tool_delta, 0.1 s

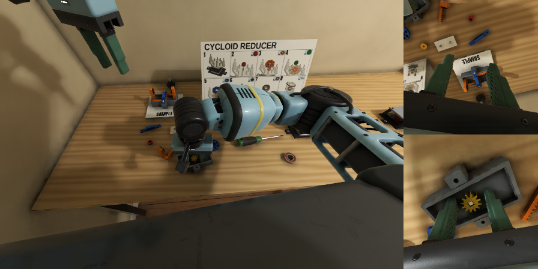R -26 431 199, 0 100 0, -100 0 0, 38. L -200 161 306, 0 100 -1, -89 0 45, 46. Base. Camera 467, 0 82 57, 100 0 0

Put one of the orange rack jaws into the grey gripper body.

R499497489500500499500 L500500500 B500500500
